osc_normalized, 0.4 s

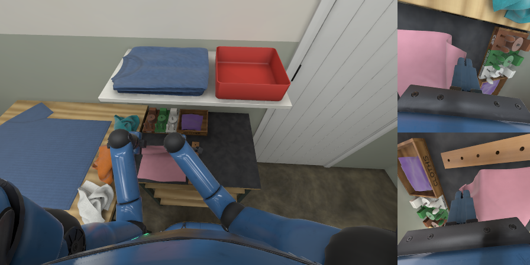R 492 104 113, 43 0 -90, -90 0 -43, 2. L 497 301 114, 43 0 -90, 90 0 43, 2. Head 3 54. Camera 103 4 794, 58 3 -81, 5 -100 0

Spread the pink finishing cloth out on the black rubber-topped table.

[-0.125, 0.004, 0.019, 0.006, -0.089, -0.002, 0.88, -0.121, -0.001, 0.021, -0.006, -0.084, -0.001, 0.93, 0.000, 0.000]
